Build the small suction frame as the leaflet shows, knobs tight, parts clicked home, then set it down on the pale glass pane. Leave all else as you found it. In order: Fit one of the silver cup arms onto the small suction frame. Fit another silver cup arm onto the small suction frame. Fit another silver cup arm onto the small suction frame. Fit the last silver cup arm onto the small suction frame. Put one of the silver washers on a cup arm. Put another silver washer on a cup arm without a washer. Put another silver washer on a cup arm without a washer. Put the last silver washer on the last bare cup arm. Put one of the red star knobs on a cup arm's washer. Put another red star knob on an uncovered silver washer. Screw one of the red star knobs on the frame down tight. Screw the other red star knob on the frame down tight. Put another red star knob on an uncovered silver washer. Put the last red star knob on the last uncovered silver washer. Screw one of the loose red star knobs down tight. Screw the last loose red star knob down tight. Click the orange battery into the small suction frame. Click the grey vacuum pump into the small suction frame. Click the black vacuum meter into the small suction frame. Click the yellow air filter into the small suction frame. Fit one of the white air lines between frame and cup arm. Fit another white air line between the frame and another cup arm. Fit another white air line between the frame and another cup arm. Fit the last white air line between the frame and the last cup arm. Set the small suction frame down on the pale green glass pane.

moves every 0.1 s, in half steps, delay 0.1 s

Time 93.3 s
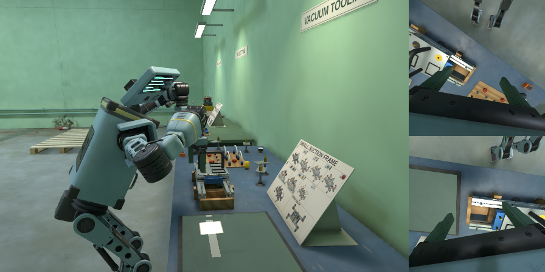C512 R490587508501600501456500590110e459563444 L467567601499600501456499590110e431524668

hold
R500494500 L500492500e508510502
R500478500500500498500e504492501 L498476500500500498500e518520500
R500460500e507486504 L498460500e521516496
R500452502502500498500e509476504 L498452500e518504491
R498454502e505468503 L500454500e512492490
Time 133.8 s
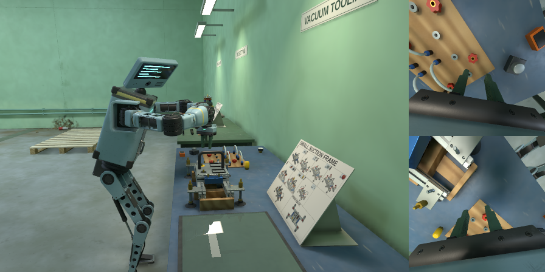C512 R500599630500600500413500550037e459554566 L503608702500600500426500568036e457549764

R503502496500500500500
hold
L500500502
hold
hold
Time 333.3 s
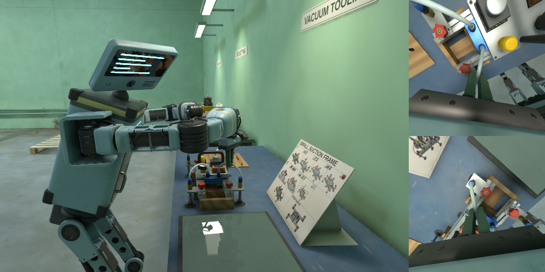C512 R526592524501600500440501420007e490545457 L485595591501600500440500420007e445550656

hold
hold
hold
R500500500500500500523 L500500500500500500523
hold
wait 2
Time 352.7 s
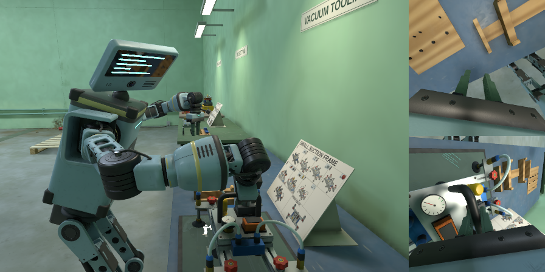C512 R524588432494579561492439579016e451554394 L484580627500600500440500420030e422546669

hold
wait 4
R498498502500500500528
hold
hold
hold
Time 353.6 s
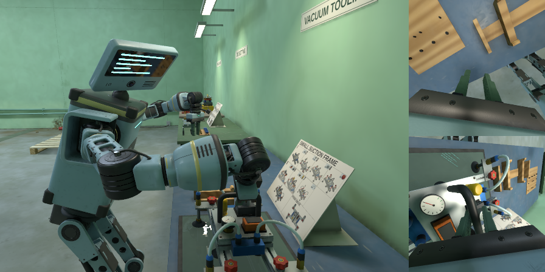C512 R524587432494579561492438578038e451553394 L483580627500600500440500420030e422546669

R500504498
R501492484
R502476468
R505454456
R505434452
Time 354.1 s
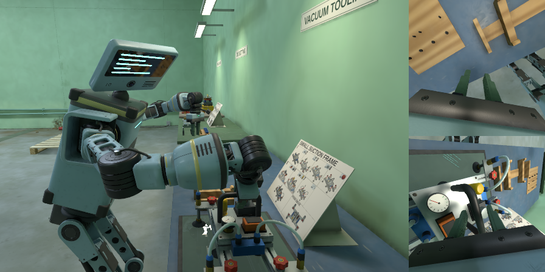C512 R524584427494579561492439579044e452552395 L484580627500600500440500420030e422546669

R506420460
R503416474
R503422486
R502434492
R501460496
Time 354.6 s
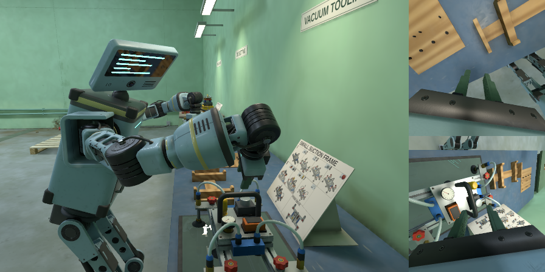C512 R525563419494579561492439579044e458545399 L484580627500600500440500420030e422546669

hold
R500500500
hold
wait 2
R500500498
R503502496
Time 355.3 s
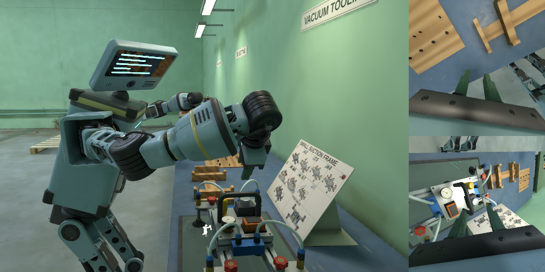C512 R525560419494579561492439579044e458544399 L484580627500600500440500420030e422546669

R502502498
hold
hold
R500500500
hold
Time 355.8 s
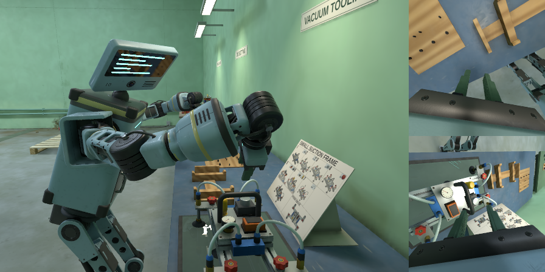C512 R526560419494579561492439579044e459544399 L484580627500600500440500420030e422546669

hold
hold
hold
hold
hold
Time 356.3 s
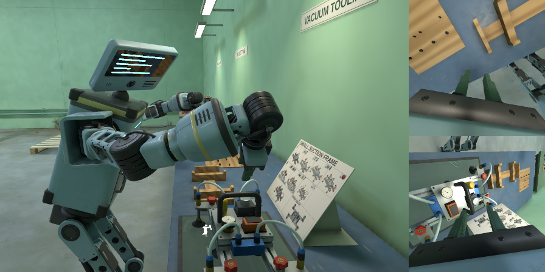C512 R526560419494579561492439579044e459544399 L484580627500600500440500420030e422546669

done
